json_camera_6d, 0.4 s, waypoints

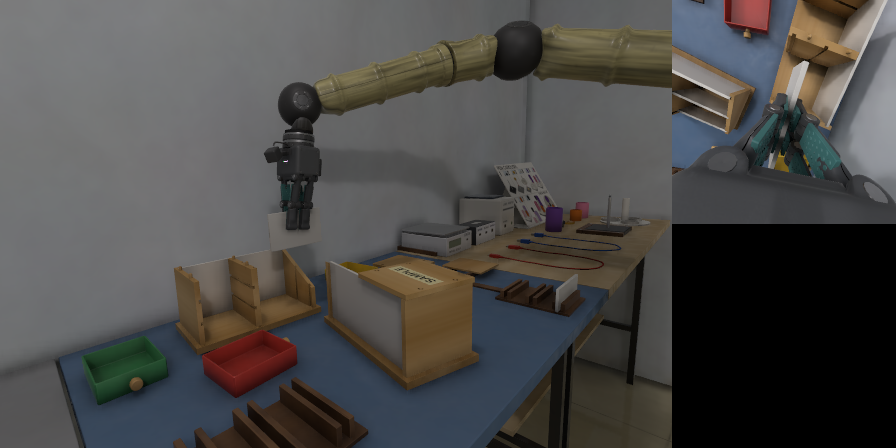R -82 -6 733, -4 100 6, -62 -8 78, 4. Base. Camera 306, -5 -99 -16
{"arm": {"position": [-0.082, -0.006, 0.733], "rotation": [-0.780, 0.007, -0.626, -0.624, -0.076, 0.777], "gripper": 0.004}, "base": [0.000, 0.000, 0.000]}

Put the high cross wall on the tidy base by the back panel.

{"arm": {"position": [-0.136, 0.004, 0.735], "rotation": [-0.785, 0.003, -0.619, -0.617, -0.092, 0.782], "gripper": 0.000}, "base": [0.000, 0.000, 0.000]}
